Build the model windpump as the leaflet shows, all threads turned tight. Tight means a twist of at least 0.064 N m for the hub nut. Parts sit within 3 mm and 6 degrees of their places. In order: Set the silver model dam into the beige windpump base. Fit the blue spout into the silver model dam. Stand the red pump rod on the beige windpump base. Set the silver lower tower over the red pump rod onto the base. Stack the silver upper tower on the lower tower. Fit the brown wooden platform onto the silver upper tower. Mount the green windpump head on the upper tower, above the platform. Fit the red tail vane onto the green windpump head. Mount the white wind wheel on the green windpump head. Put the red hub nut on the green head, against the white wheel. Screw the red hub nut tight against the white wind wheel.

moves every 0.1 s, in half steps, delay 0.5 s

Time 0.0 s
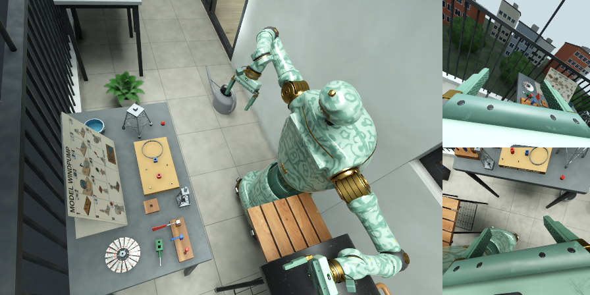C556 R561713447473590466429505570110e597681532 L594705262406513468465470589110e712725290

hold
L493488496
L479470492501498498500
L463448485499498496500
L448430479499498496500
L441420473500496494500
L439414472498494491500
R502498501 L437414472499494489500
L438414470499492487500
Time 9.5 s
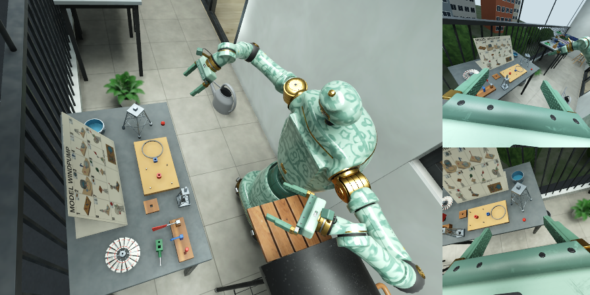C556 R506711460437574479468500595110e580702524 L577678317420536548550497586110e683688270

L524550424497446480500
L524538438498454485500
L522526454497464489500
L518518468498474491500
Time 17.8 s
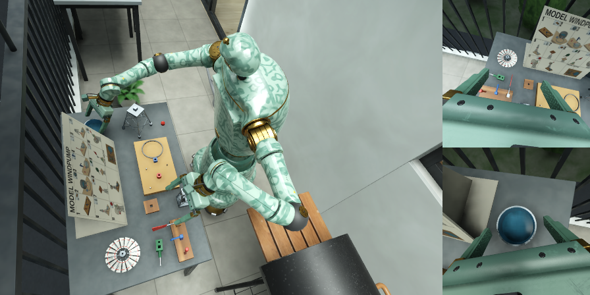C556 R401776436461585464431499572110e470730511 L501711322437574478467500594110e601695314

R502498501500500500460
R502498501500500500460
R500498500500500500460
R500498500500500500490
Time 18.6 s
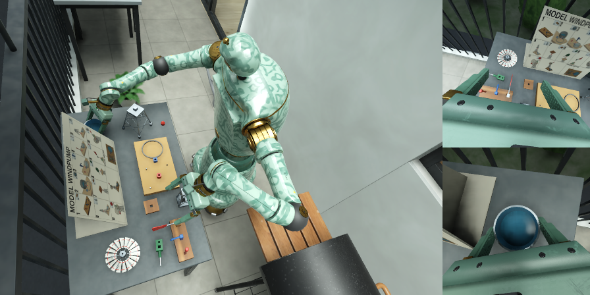C556 R401780435462585464431500573088e471732508 L501711322437574478467500594110e601695314

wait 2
R502476501
R504450499
R511424497500498500500
R520406496500496500500
R530396490500494500500e487462515
R539394489500494500500
R549398483500492500500
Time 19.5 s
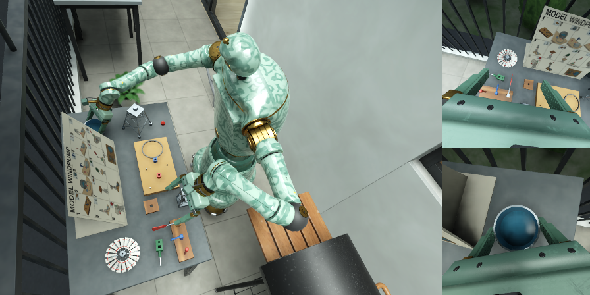C556 R401778435462585464431500573088e471731509 L501711322437574478467500594110e601695314

R560406480500490500500
R576420475498486499500
R590436473499484498500
R601462470501484498500
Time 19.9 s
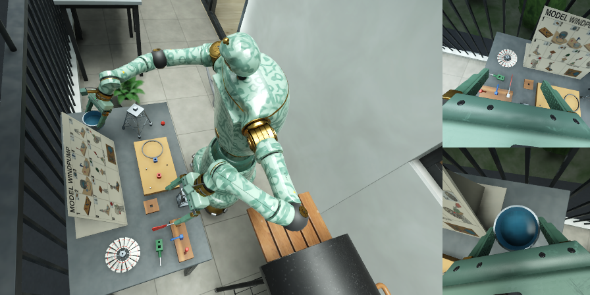C556 R405760434462585463429499571088e468724512 L501711322437574478467500594110e601695314

R608484468500482500500
R608508466500482500500
R606528467501482498500
R602548468501482498500
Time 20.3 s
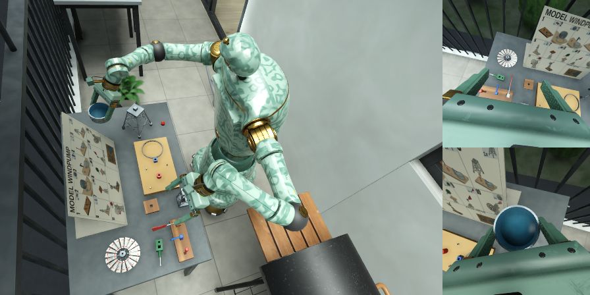C556 R417740430465585460424499566088e466715515 L501711322437574478467500594110e601695314

R592558471500484500500e507530490
R585570473500486500500e509534490
R578578475500486500500e512540489
R566584480500488500500e511534493
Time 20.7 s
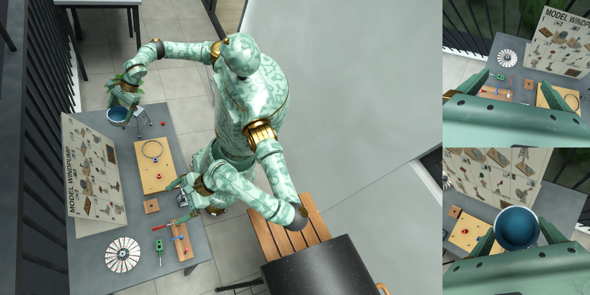C556 R439736423470585456417499556088e465714515 L501711322437574478467500594110e601695314

R555582485501490498500e512532495
R538566491e512532495
R523546494500496500500
R511524497
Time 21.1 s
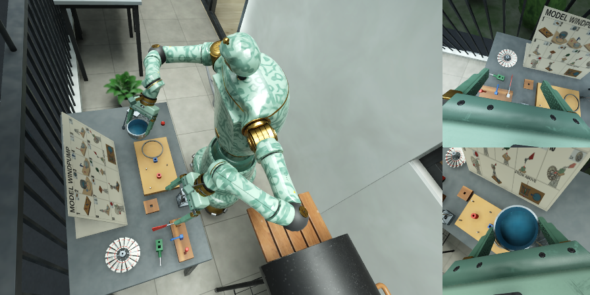C556 R459748417475585453411499546088e467721513 L501711322437574478467500594110e601695314

R504508501
hold
hold
hold
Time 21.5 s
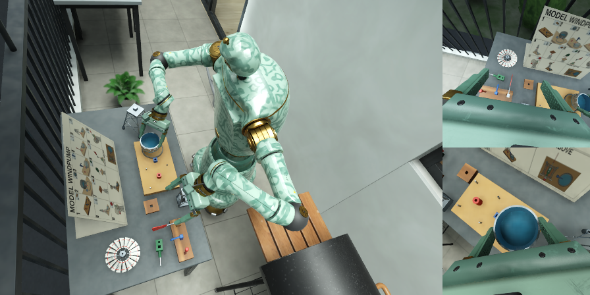C556 R471765413479585452408500540088e469728511 L501711322437574478467500594110e601695314

hold
hold
R500500500
R502504501
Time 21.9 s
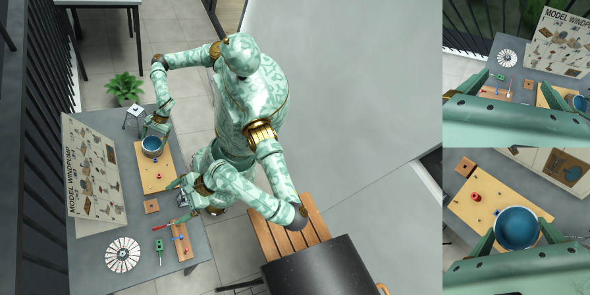C556 R473769413479585452408500538088e470730511 L501711322437574478467500594110e601695314

R504508501
R502508501
R502508501
R502508501
R502510501
R501510502
R499508502
